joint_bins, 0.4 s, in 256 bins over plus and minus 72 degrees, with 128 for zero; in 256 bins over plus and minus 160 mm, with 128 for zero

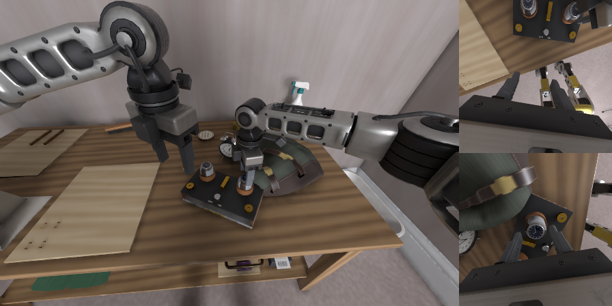R joints 87 5 -95 72 88 -85 136, 480 23 928, 0 -1 -100, -93 -36 0, 56. L joints 100 48 -78 122 -74 103 -124, 345 165 1085, 0 0 -100, -35 -94 0, 62. Torso joints 430. Base. Head 10 40. Camera 124 15 1313, 75 13 -64, 17 -99 0

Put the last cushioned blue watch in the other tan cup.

132 128 131 129 130 123 128 129 128 128 128 128 128 128 128 145 128 128 128 128 128 128
